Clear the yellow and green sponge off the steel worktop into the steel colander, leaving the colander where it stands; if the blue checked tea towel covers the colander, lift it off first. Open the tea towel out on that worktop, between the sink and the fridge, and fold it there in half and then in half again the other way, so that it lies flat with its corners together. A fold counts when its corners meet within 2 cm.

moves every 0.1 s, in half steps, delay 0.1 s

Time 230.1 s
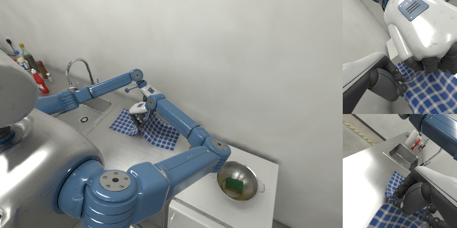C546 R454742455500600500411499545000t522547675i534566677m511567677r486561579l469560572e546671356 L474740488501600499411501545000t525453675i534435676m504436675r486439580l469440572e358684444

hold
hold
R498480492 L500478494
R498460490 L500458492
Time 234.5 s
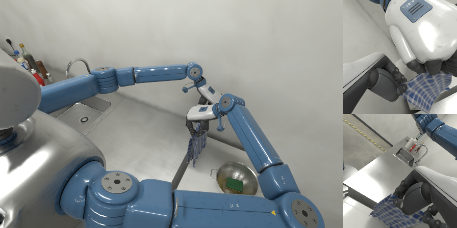C546 R535698405499600500411499545000t522547675i534566677m511567677r486561579l469560572e581641288 L556696437501600499411501545000t525453675i534435676m504436675r486439580l469440572e422640439

hold
hold
hold
hold
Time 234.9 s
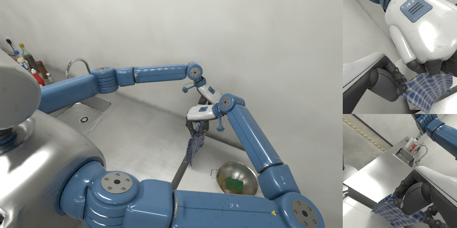C546 R535698405499600500411499545000t522547675i534566677m511567677r486561579l469560572e581641288 L556696437501600499411501545000t525453675i534435676m504436675r486439580l469440572e422640439

hold
hold
hold
hold
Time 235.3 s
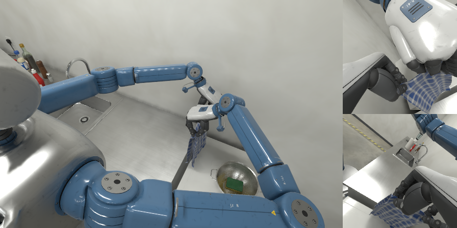C546 R535698405499600500411499545000t522547675i534566677m511567677r486561579l469560572e581641288 L556696437501600499411501545000t525453675i534435676m504436675r486439580l469440572e422640439

hold
hold
hold
hold
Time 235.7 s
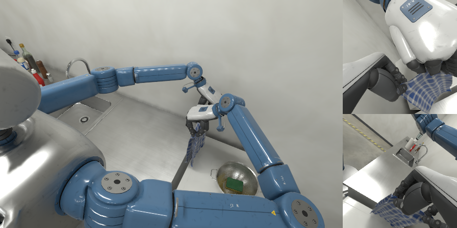C546 R535698405499600500411499545000t522547675i534566677m511567677r486561579l469560572e581641288 L556696437501600499411501545000t525453675i534435676m504436675r486439580l469440572e422640439

R502496494498500494500 L502496494498500494500
R507496488495502488500 L507492488496500490500e506504494
R513494481491502484500 L511490483493500486500e500500498
R515494479491500482500 L515488481491500482500e498500500
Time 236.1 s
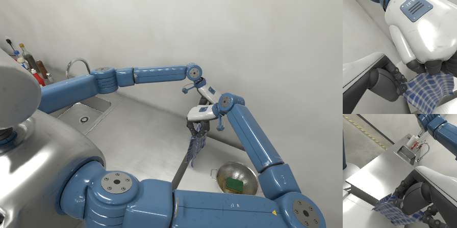C546 R537698403504600498411505546000t522547675i534566677m511567677r486561579l469560572e581640287 L559695435505600497411506545000t525453675i534435676m504436675r486439580l469440572e421641439

R515498479491500480500 L513494481491500480500e494506502
R513502481491500480500 L511498485491500480500e494508502
R507514488491500486500 L508510490493500484500e498508500
R502524492494500492500 L504522494494500490500e504508494
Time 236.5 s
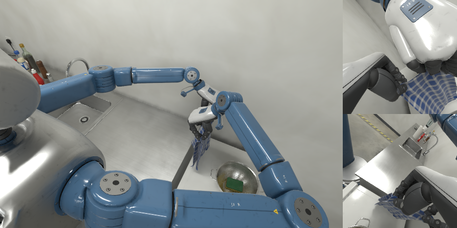C546 R542698399517598492413519545000t522547675i534566677m511567677r486561579l469560572e581637288 L563695431518598491413520545000t525453675i534435676m504436675r486439580l469440572e418641441

R500532496496500494500 L498530498496500492500e504514494
R496532498498500494500 L496532500498500494500e504520492
R494532498498500494500 L494530500498500496500e503528488
R494526498 L492524500498500496500e505530488
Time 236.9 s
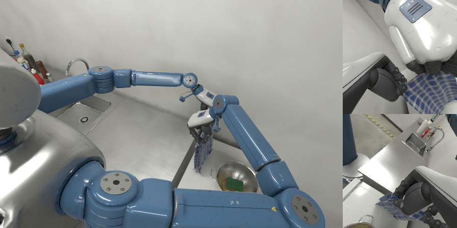C546 R543706398521597488413524544000t522547675i534566677m511567677r486561579l469560572e581640290 L564702430522597488414525544000t525453675i534435676m504436675r486439580l469440572e417644442

R494514500t503530489 L494512500e505520488
L494504500e510510490
Lm503509495e510502492
hold
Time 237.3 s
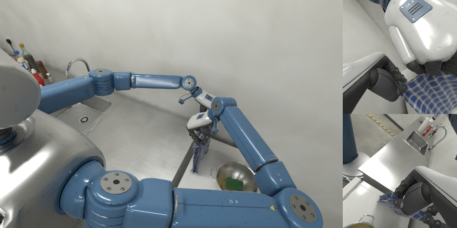C546 R542708398522597488414525544000t522547675i534566677m511567677r486561579l469560572e581640290 L564704431523596488414526544000t525453675i534435676m504437675r486439580l469440572e416646442

R496498498
hold
hold
hold
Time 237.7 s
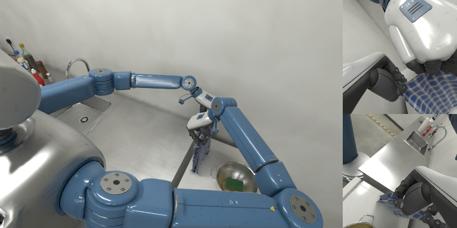C546 R543708398522597488414525544000t522547675i534566677m511567677r486561579l469560572e581640290 L564705431523596488414526544000t525453675i534435676m504437675r486439580l469440572e416645442

hold
hold
hold
hold
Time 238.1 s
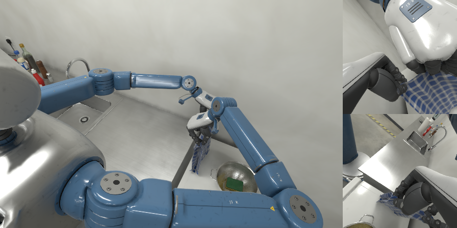C546 R543708398522597488414525544000t522547675i534566677m511567677r486561579l469560572e581640290 L564704431523596488414526544000t525453675i534435676m504437675r486439580l469440572e416645442

hold
hold
hold
hold
